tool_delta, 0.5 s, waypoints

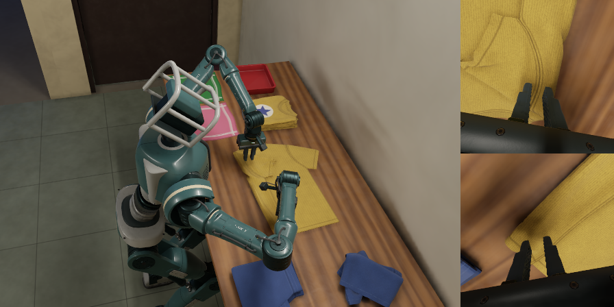R 253 1329 994, -2 100 -1, 19 1 98, 20. L 143 1331 1304, -3 100 -1, -96 -3 -26, 18. Base. Camera 1384, 3 71 70, 100 -5 0

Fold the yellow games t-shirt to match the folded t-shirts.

R508502538499498509500 L500511536504500500500
